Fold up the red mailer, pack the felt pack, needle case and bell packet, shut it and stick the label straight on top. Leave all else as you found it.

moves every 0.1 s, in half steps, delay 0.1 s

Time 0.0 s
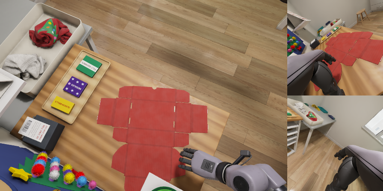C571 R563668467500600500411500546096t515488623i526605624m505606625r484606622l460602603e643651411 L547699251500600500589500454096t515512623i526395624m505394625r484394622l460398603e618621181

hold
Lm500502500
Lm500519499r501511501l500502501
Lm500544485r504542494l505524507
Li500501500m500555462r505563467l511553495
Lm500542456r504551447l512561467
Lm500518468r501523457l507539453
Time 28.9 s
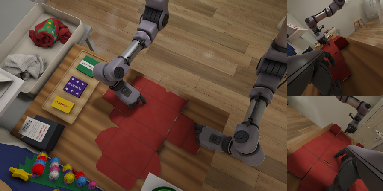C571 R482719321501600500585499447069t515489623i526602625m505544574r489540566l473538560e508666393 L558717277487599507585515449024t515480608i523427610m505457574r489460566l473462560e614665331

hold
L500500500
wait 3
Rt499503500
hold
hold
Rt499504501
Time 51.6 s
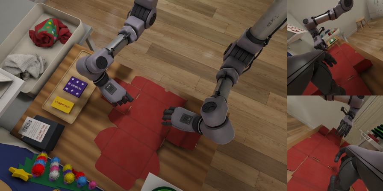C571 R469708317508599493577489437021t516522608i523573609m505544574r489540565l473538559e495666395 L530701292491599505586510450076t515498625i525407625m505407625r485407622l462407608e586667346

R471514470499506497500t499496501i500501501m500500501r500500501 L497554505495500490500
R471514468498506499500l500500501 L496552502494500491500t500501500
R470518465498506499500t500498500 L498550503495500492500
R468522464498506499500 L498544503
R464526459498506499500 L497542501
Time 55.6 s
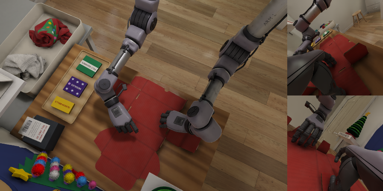C571 R481716284528585455545447428024t515520609i523573610m505543575r489540566l473538560e496662386 L529718292498600500586501449077t514499624i525407625m505407626r485406622l462407608e583666349

R474446519507490504500 Lt504498501
R456430529509484508500t500499499 Lt505499501m500496501
R449438541513478510500t500500499
R457464554513476510500
R476488561511476509500 Lt504499500m500497501
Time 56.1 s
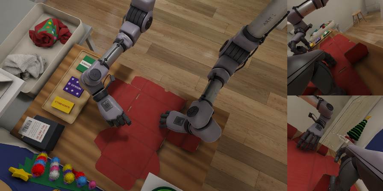C571 R472703292527590465557456430024t515519608i523573610m505543575r489540566l473538560e491662388 L529718292499600499586501449078t515499625i525407625m505406625r485406622l462407608e582666349

R498506579511478509500
R510508593510478511500
R521508607511476509500 Lm500498501
R527508608511478509500
R529510601511482509500 Lm500499501
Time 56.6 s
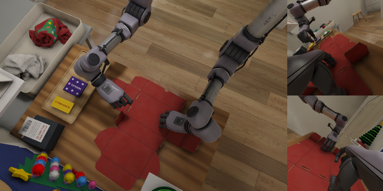C571 R473704314525595479573468440024t515519608i523573610m505543575r489540566l473538560e490665399 L529718292498600499586501449078t515500624i525407625m505405625r485406622l462407608e582666349

R529514593510484511500
R526526587510490511500 L505522508502498497500
R527540582510496511500
R529552579509500512500 Lm500500502
R528554569509500512500
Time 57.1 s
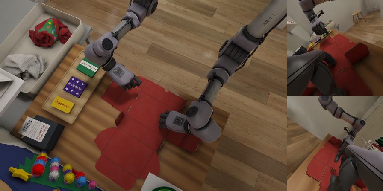C571 R481712339515598489581482445024t515519608i523573610m505543575r489540566l473538560e500670419 L528719292499600499586501449079t515500624i525407625m505406625r485406622l462407608e582666349

R519536545
R509516520 L507522507t503498501
hold
Lm500500502
L507522507
hold
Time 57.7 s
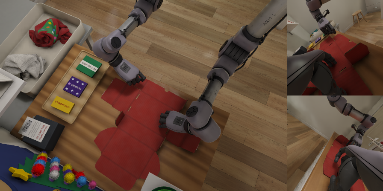C571 R483716345512599492582485444024t515519608i523573610m505543575r489540566l473538560e504670423 L528718292499600500586501449079t515500625i525407625m505406625r485406622l462407608e582666349

hold
Lt503497500
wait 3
Lm500501502
R502512504
R501528503
R501536503
R502532501502498501500 Lm500501501
